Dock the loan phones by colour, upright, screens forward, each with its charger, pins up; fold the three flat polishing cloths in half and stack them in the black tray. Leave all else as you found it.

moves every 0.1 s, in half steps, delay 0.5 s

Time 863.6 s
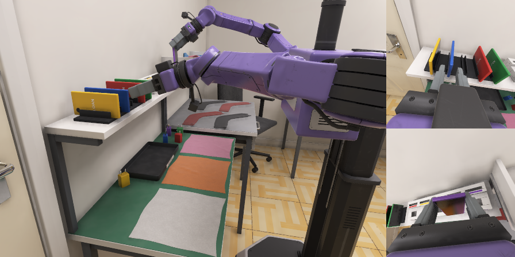C521 R473510553424565498518524595064e595493572 L459534405408534520521500598029e556515324

R452520515
R462518509
R473512505
R485506503
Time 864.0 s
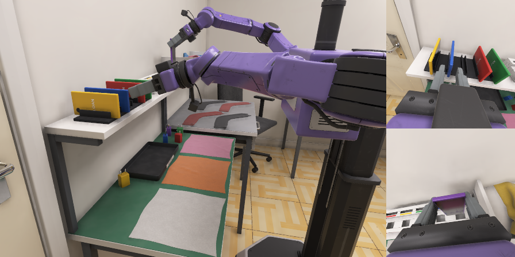C521 R470509565421559514520504598064e595492571 L459534405408534520521500598029e555515324

hold
hold
R500498498
hold
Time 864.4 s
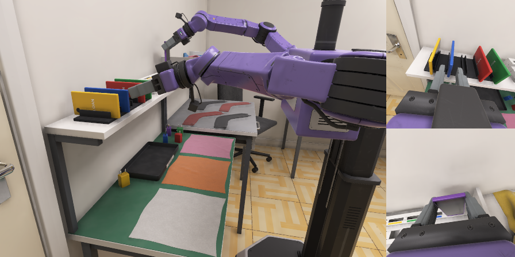C521 R462512569420558517521500598064e589492569 L459534405408535520521500598029e555515324

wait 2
R500500498
R500502498
R500506498
R500508498502500502500
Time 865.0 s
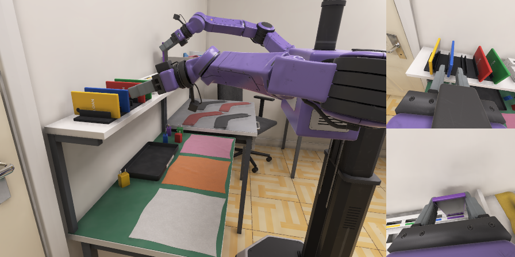C521 R460513569420557517521500598064e587492569 L459534405408534520521500598029e555515324

R502510500
R502510500502498502500
hold
R500506498
R500502498
hold
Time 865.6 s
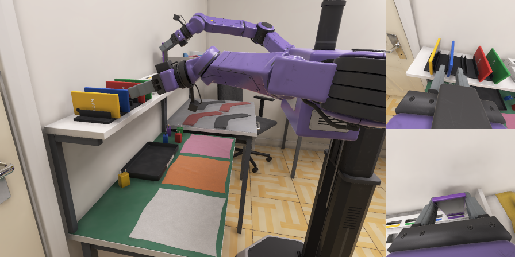C521 R460514569420557517521500598064e587492569 L459534405408534520521500598029e555515324

hold
hold
hold
R500500500
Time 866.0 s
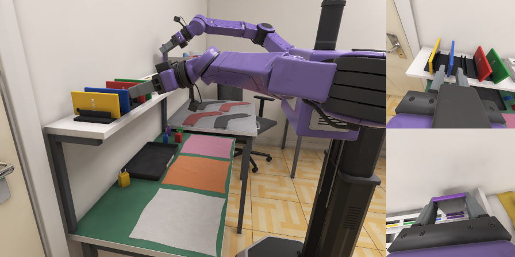C521 R460515569419556517520500598064e587493569 L459534405408534520521500598029e555515324

R500502500
R500504500
R500506500
R500508502
R500508502
R502508500
R502506500
